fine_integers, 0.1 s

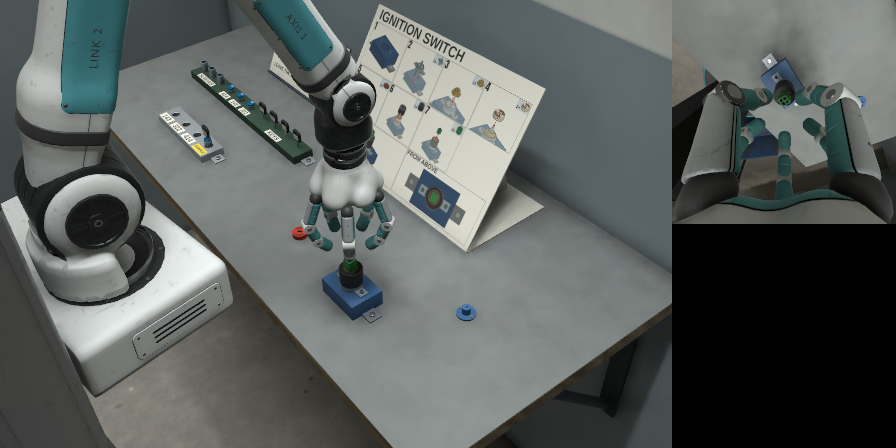R 404 -59 135, 0 2 -100, -12 -99 -2, 52, tips 0 -35 147, 32 -10 146, 20 28 147, -19 27 147, -32 -10 147. Base. Camera -159 -692 891, 49 58 -65, 72 -69 -6
40413,-5933,13477,-31120,1936,17,5233,0,-3501,14656,3238,-1050,14612,1974,2785,14659,-1896,2742,14676,-3225,-1000,14655,0,0,0

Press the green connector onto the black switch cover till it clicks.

40413,-5754,17429,-31321,1948,-3,5983,0,-3865,14676,3611,-1182,14636,2274,3145,14691,-2198,3029,14701,-3608,-1192,14678,-7,1,0
